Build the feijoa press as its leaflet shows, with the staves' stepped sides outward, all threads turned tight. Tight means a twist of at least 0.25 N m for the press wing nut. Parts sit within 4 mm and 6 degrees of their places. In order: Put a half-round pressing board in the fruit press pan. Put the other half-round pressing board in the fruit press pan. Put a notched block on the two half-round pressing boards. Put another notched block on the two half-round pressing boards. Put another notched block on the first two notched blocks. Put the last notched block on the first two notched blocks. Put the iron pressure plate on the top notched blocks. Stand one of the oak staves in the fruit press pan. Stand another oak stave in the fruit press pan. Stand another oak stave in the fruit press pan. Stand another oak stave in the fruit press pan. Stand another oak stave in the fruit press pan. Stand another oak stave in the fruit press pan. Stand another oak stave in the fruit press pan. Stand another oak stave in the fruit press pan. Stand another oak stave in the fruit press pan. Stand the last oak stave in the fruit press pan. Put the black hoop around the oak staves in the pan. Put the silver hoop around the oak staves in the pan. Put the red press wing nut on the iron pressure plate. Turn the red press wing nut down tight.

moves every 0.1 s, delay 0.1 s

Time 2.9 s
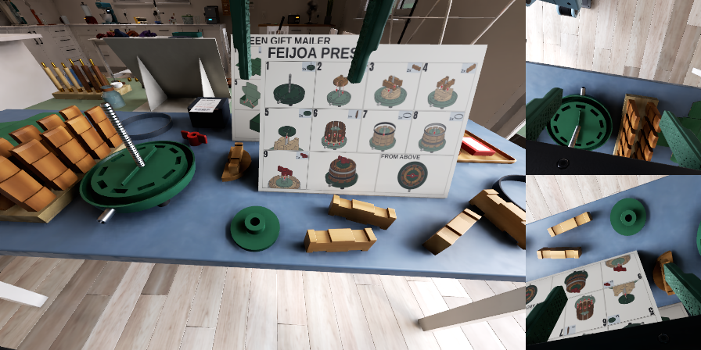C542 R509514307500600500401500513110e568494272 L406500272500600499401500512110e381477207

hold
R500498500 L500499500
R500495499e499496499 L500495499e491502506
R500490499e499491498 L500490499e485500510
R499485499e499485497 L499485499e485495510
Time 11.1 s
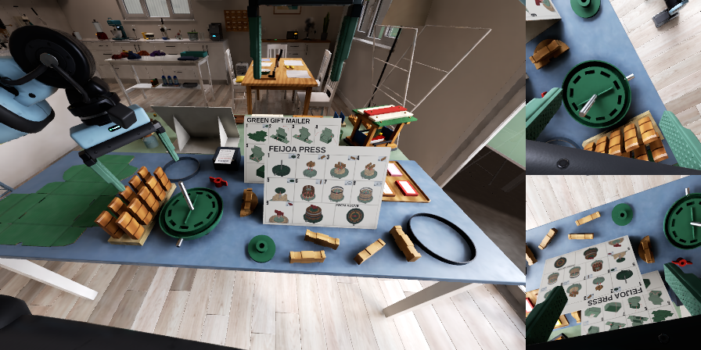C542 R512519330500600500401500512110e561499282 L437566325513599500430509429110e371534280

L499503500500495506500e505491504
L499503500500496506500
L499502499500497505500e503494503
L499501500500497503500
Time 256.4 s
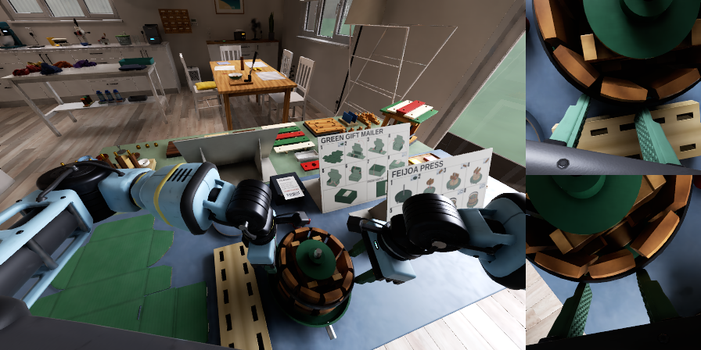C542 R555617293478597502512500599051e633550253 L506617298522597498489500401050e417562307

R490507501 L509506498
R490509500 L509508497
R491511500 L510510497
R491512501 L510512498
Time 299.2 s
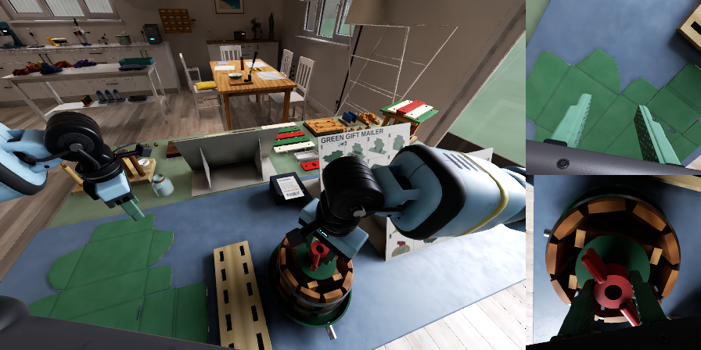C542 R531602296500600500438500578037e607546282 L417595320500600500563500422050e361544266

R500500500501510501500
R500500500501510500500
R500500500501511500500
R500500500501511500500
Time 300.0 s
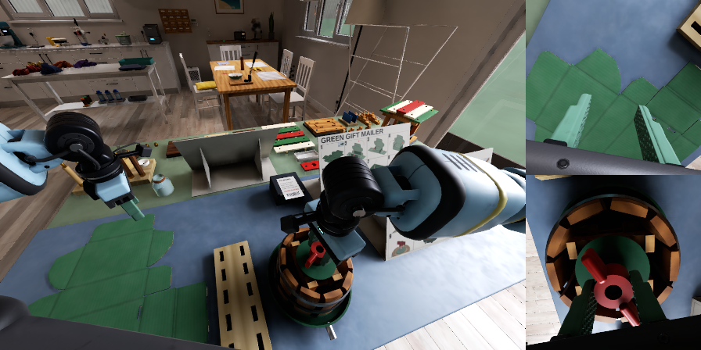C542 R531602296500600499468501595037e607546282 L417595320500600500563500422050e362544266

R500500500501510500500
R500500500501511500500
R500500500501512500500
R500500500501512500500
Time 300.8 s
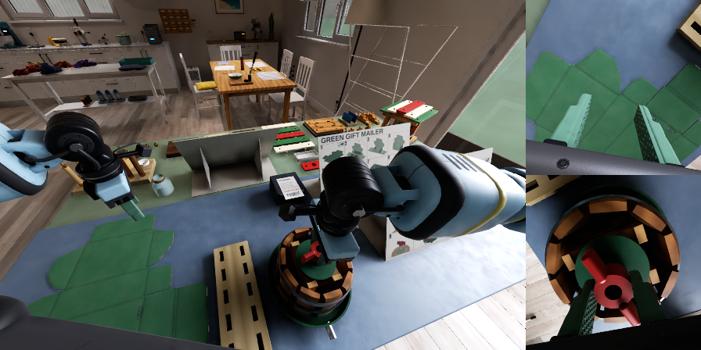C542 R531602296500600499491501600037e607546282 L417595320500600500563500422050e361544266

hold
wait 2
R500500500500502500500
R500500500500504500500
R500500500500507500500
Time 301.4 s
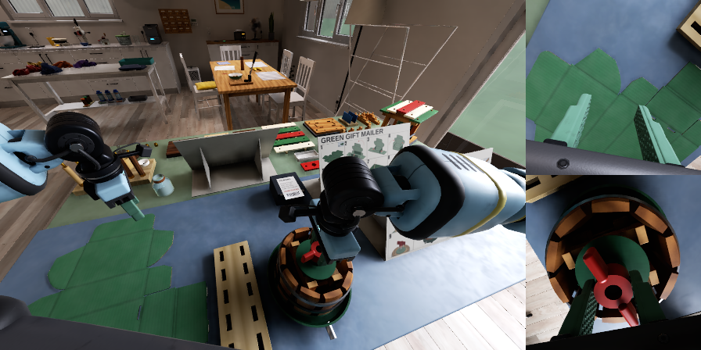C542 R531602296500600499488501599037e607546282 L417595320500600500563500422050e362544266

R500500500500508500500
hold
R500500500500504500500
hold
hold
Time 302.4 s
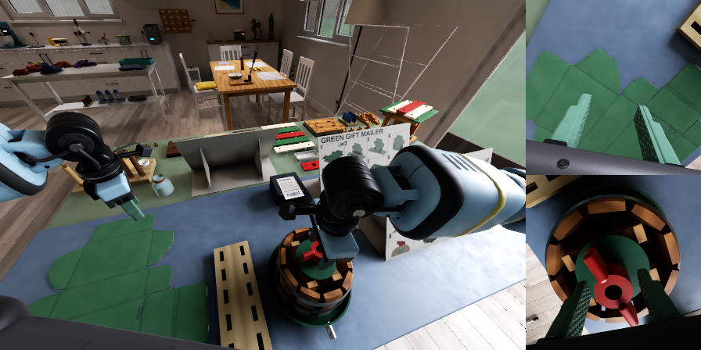C542 R531602296500600499493501600054e607546282 L417595320500600500563500422050e361544266

hold
R500490500
R502479500500501500500
R514468500500505500500
R529465500500509500500
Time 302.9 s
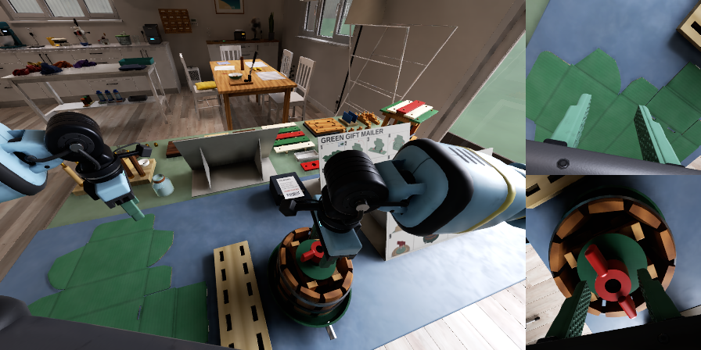C542 R533594296500600499496501600054e609542280 L417595320500600500563500422050e362544266

R548479501500515500500
R562498502500520500500
R568507503500522500500
R569508503500522500500
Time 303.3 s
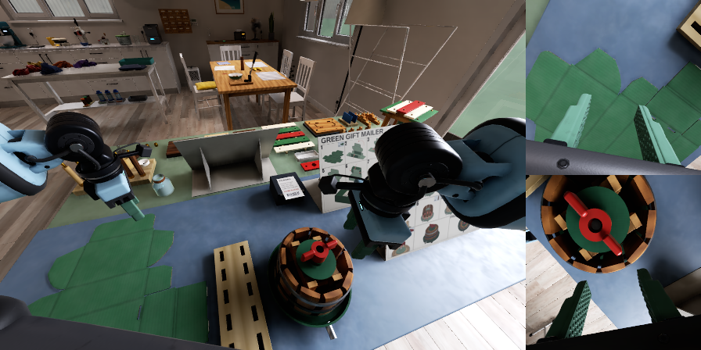C542 R557590297499600500523500597054e626542263 L417595320500600500563500422050e361544266

R568508502500522500500e533503447
R568508502500523499500
R566507503501522499500
R562508502500520500500
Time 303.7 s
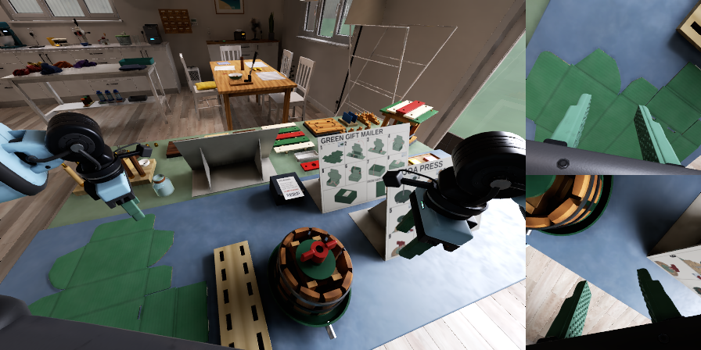C542 R586594298500600500554500584054e639544242 L417595321500600500563500422050e362544266

R547505502500515500500
R531503501500510499500
R514501501500505499500
hold
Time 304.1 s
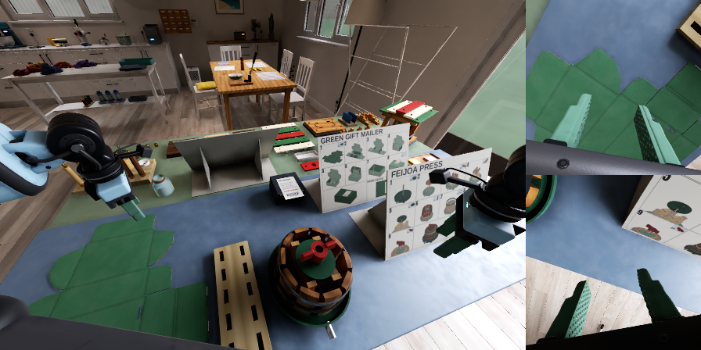C542 R601595299500600500567500574054e641545233 L417595321500600500563500422050e362544266

R500500500
R500500500
hold
hold
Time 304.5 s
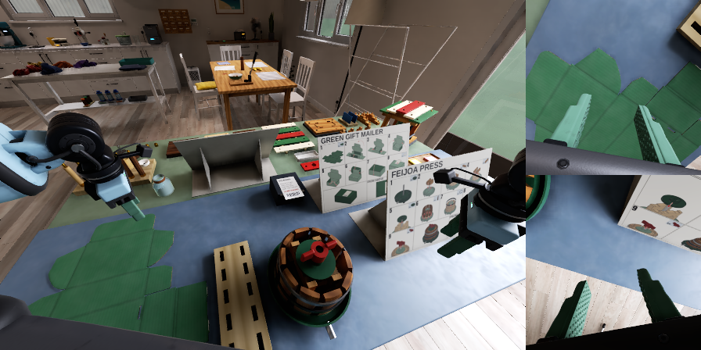C542 R601595299500600500567500574054e641545233 L417595320500600500563500422050e362544266

hold
hold
hold
hold
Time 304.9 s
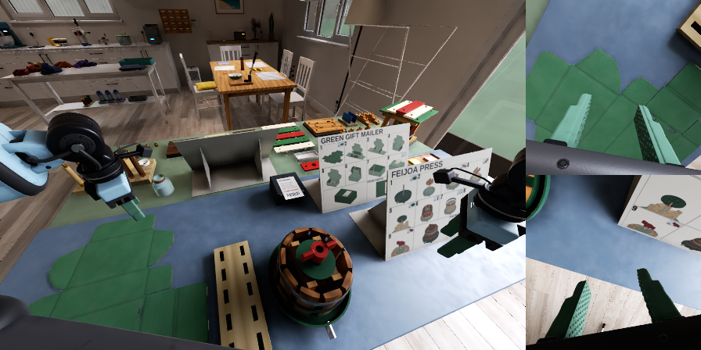C542 R601595299500600500567500574054e641545233 L417595320500600500563500422050e362544266

done
